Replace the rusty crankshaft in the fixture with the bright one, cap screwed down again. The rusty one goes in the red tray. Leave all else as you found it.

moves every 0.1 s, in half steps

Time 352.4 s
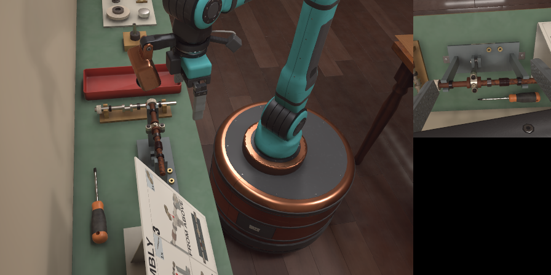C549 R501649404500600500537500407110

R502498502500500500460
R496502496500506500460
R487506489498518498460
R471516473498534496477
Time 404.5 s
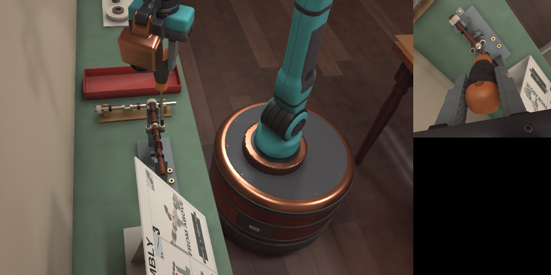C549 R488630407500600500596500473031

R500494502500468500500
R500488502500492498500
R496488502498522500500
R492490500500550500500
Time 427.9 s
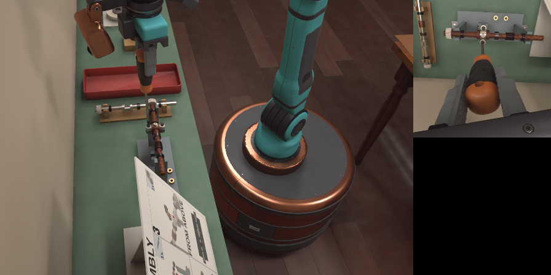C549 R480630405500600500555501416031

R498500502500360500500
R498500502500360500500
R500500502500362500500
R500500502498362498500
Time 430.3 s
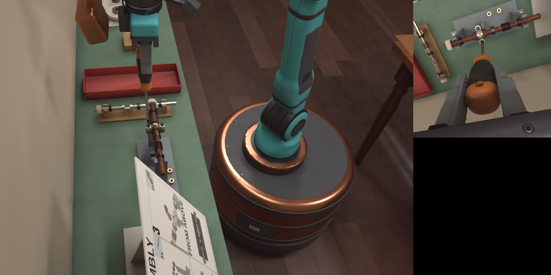C549 R480629405500600499502499400031

R502496500502638500500
R502498502500626500500
R502498502500594500500
R502502502500556500500
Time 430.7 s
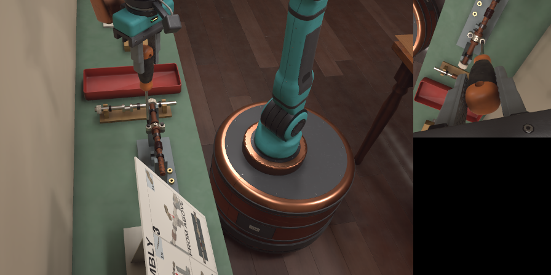C549 R480629404500600500439500421031

R502504502
R500508502500508500500
hold
R500500502500502500500
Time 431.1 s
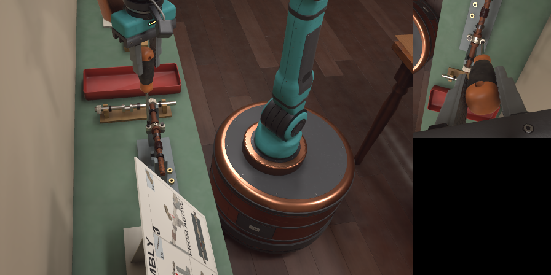C549 R480630404500600500426500433031

hold
R502500502
hold
R502500504500486500500
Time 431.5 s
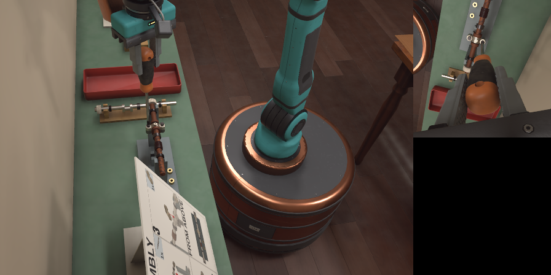C549 R480630404500600500426500433031

R502500504500446500500
R500500504500402500500
R502500504500372500500
R500500504500364500500
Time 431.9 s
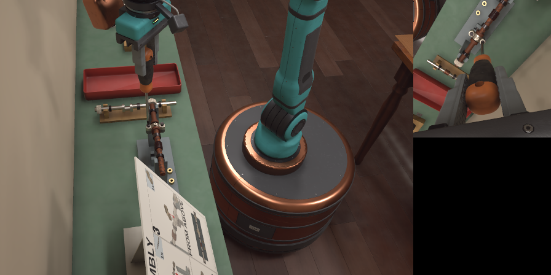C549 R480630404500600500462500408031

R500500504500362500500
R500500504500362500500
R500500504498360500500
R500500504498360500500
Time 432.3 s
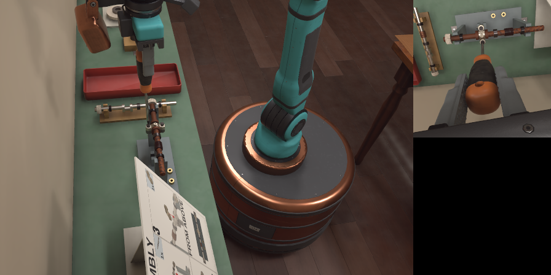C549 R480630405500600501540501409031

R500500504498360500500
R500500502500360500500
R500500502500360500500
R498500502500360498500
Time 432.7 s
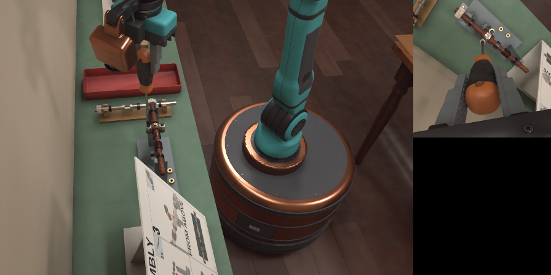C549 R480630405499600501594501467031

R498500502500362498500
R498500502500362498500
R500500500500364500500
R500498500500390500500
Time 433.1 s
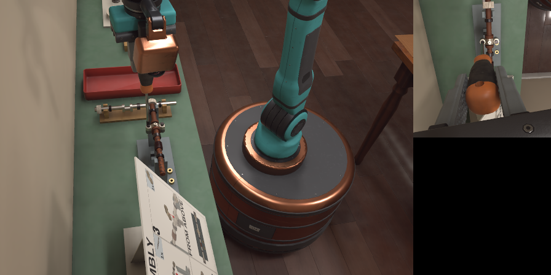C549 R479630405500600500589500546031

R502498500500426500500
R500494502500462498500
R502490502498488500500
R502488504498532500500
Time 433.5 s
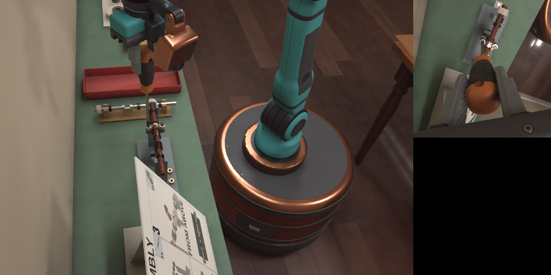C549 R479630404500600501569500572031

R502490504498580500500
R502492506500618500500
R502496504500634500500
R504496504500638500500
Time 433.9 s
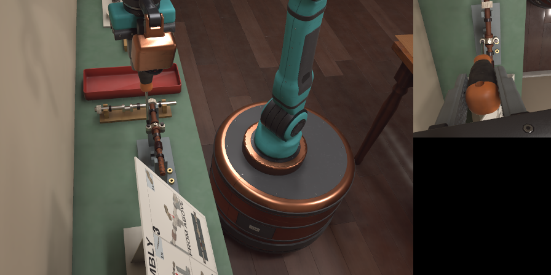C549 R479629405500600500597500524031

R504496504498638500500
R504496504498638502500
R504496504500636502500
R504498502500636500500
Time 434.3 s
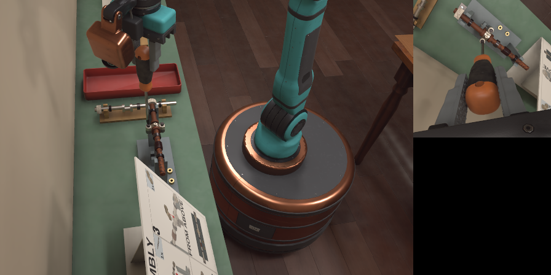C549 R480629405500600500589500455031

R504498502500636500500
R502498502500638500500
R502496502500638500500
R502496500500638500500
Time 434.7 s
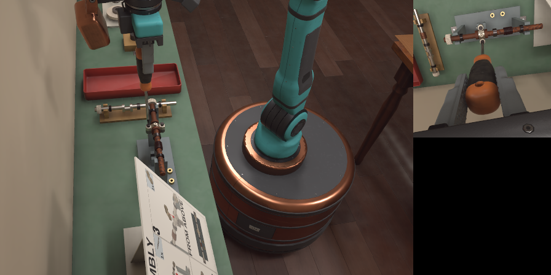C549 R480629405500600500519500402031

R502496500500638500500
R502498500500638500500
R502498500500622500500
R502500502500586500500
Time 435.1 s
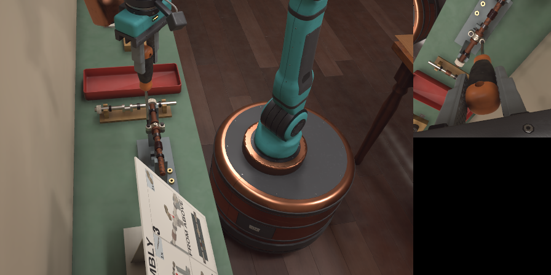C549 R480629404500600500450500414031

R502502502502548500500
R502506502502520500500
R502506502500508500500
hold
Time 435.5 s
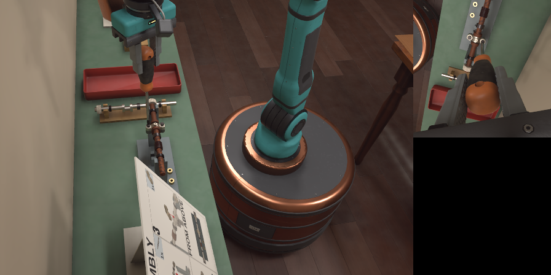C549 R480630404500600500426500433031

hold
hold
R500498502
R500492502
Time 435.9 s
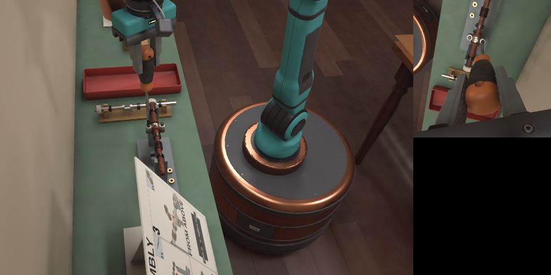C549 R480630404500600500426500433031

hold
R502492502
hold
R502500502
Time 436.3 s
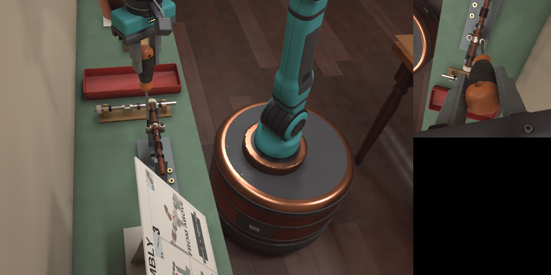C549 R480629404500600500426500433031

R502504502
R502508502
hold
hold
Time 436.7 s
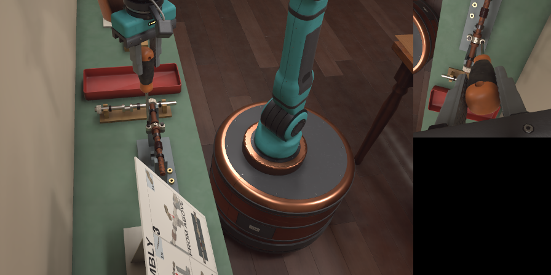C549 R480630404500600500426500433031

hold
R500500504500456500500
R500500504500410500500
R500500504500372500500
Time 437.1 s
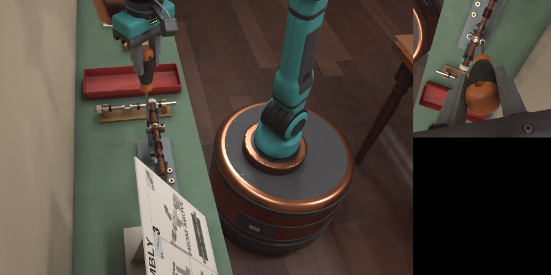C549 R480630404500600500434500425031

R500500504500364500500
R500500504500362500500
R500500504500362500500
R500500504498360500500
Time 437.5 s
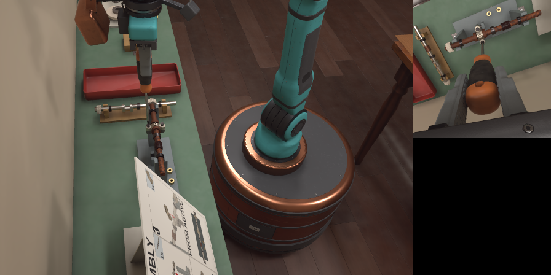C549 R480630404500600500507500400031

R500500504498360500500
R500500504498360500500
R500500502498360500500
R498500502498362500500
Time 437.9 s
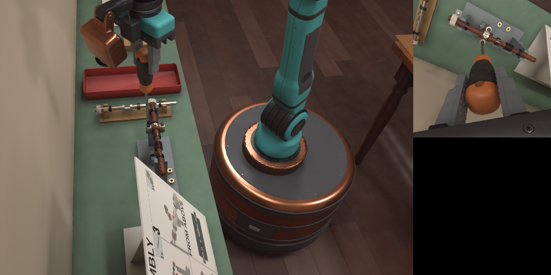C549 R480630405500600500584500445031

R498500502498362500500
R498500502498362500500
R500500500500360500500
R500500500500360500500
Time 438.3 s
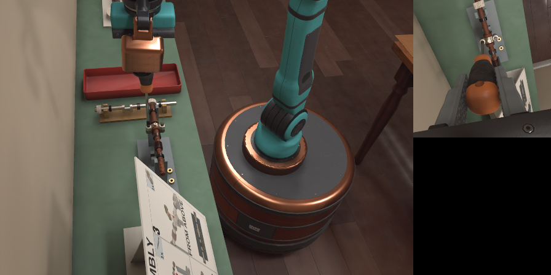C549 R479630405500600500597500523031

R500500500500384500500
R500498500498420498500
R500496502498458498500
R502490502
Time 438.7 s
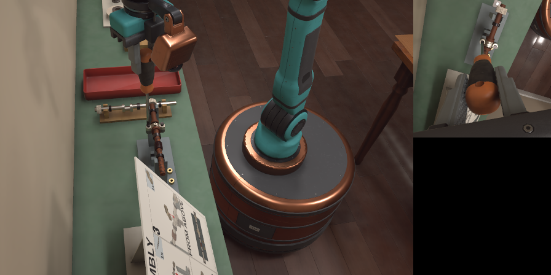C549 R479630404500600500571500570031

R502488502498522500500
R504488502498570500500
R502492504500612500500
R502496504500632500500
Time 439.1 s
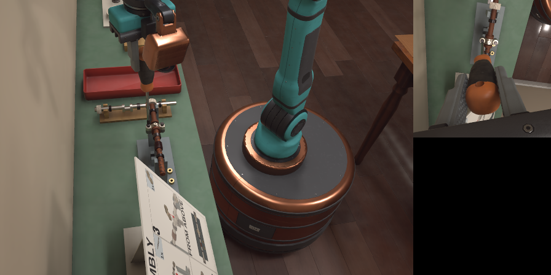C549 R479629404500600500584500555031

R502496504500636500500
R504496504500636502500
R504496504500636502500
R504498504500638502500
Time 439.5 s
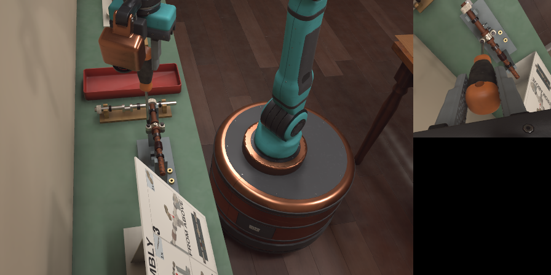C549 R480629405500600500595500468031

R504498502498638500500
R502498502498638500500
R502496502500638500500
R502496502500638500500
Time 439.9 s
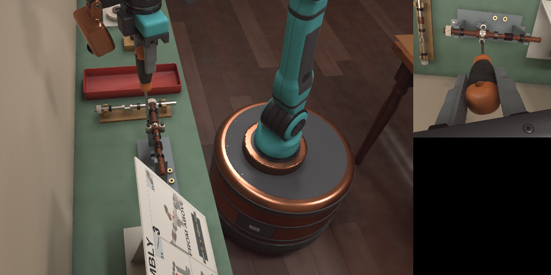C549 R480629405500600499551499414031

R504496502500638500500
R504496500500636500500
R502496500500636500500
R502498500502626500500
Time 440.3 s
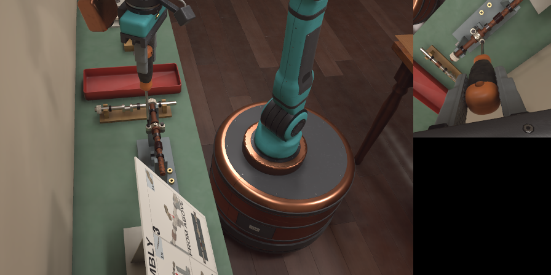C549 R480629404500600499472499404031

R500500502500594500500
R502502502500558500500
R502504502
R502506502
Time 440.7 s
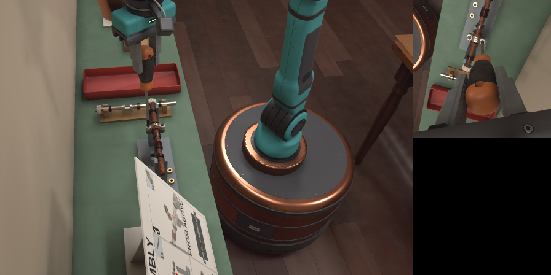C549 R480629404500600500427500432031

R502504502500502500500
hold
hold
R500500504500456500500
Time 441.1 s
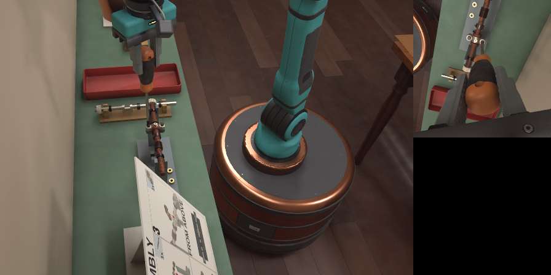C549 R480630404499600500426500433031

R500500504500410498500
R500500504500372500500
R500500504500362500500
R502500504500360500500
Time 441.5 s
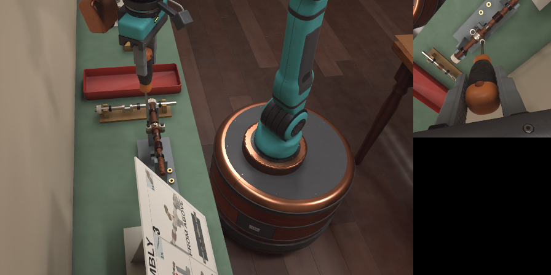C549 R480630404500600500477500403031

R500500504500362500500
R500500504500362500500
R500500504500362500500
R500500504498360500500
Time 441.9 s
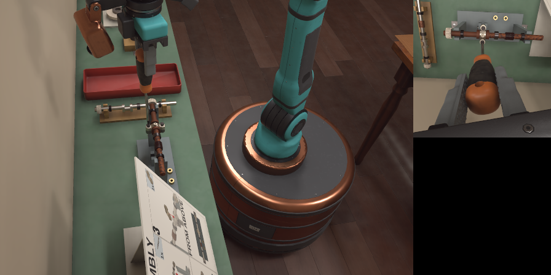C549 R480630404500600501555501416031

R500500504498360500500
R498500502498360500500
R498500502500362500500
R498500500500362500500
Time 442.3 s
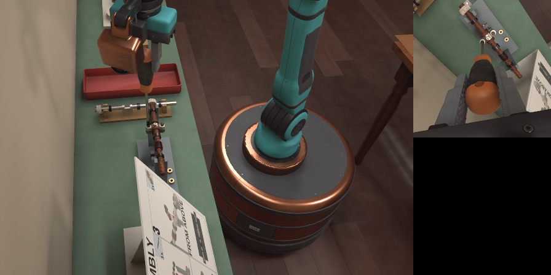C549 R480630405500600500599500483031

R500500500500362500500
R500500500498360500500
R500500500498382500500
R500498502498418498500
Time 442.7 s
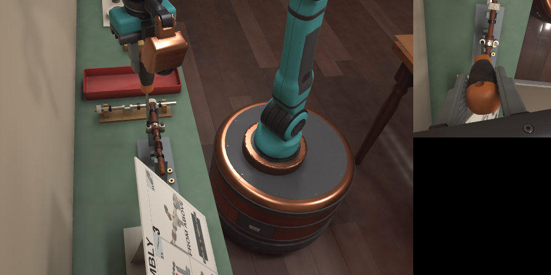C549 R479630404499600501586500551031

R500496502500458498500
R502490502
R502488502498522500500
R504488504498572500500
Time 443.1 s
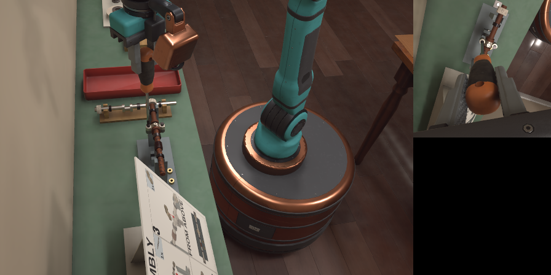C549 R479630404500600501569499572031

R502492504498612500500
R502496504500632500500
R502496504500636500500
R502498504500638502500
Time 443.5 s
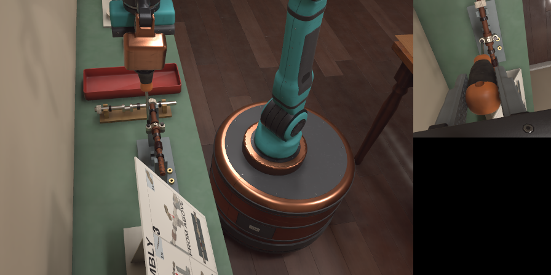C549 R479629405500600500600500508031

R504496504500638502500
R504496502500638502500
R504496502500638500500
R502498502500638500500
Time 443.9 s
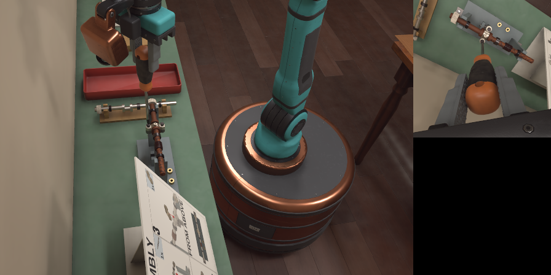C549 R480629405500600500581500441031

R502498502500636500500
R502498502500636500500
R504496502500636502500
R504496502500638500500
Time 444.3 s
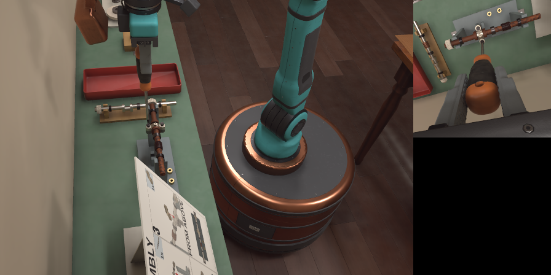C549 R480629404500600500503500400031

R504496500500638500500
R502498500500628500500
R500500500500594500500
R500502502500556500500
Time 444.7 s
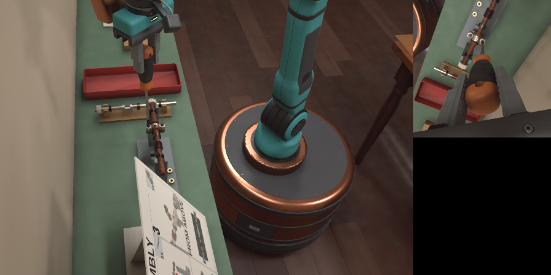C549 R480629404500600500434500425031

R502504504500524500500
R502506504
hold
R502500502500502500500
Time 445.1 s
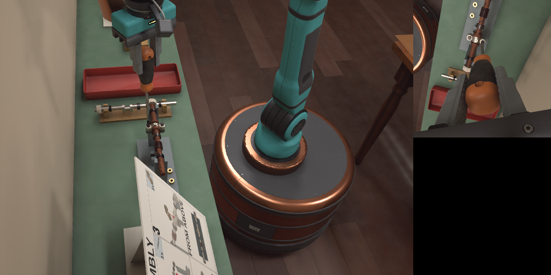C549 R480630404500600500426500433031

R500500502
hold
hold
R502500502500458500500
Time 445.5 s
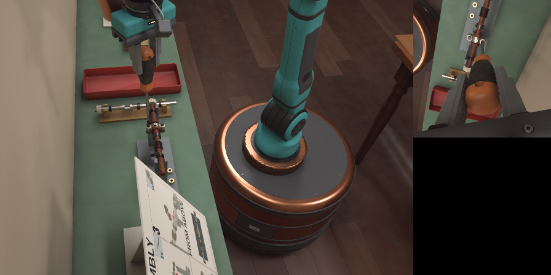C549 R480630404500600500426500433031

R502500504500416500500
R502500504500380500500
R500500504500372500500
R500500504500370500500
